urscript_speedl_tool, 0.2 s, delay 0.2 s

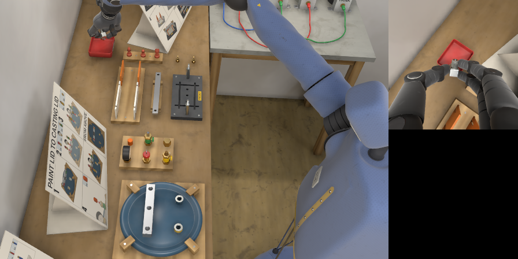R -289 1262 1532, -24 88 40, 86 0 52, 14, tips 0 -18 176, 15 19 177, -15 20 178. Base. Camera 1389, 5 77 64, 100 -7 0

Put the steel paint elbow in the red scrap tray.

speedl(in_tool([0.002, 0.000, 0.001, 0.00, 0.00, 0.00]), a=5)
rq_move(255)
set_thumb([0.000, 0.000, 0.000])
set_index([0.000, 0.000, 0.000])
set_middle([0.000, 0.000, 0.000])
set_base([0.000, 0.000, 0.00])
